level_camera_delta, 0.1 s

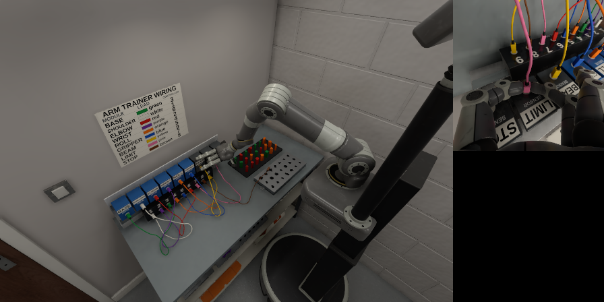R -105 909 902, -68 73 7, -62 -52 -59, 9, tips 0 -21 158, 30 95 176, 0 12 161, -30 115 165. Base. Camera 1084, -1 67 74, 100 2 0

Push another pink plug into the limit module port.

R499500502500500499507t500495500i500502499m500504499r500497502 B500500500
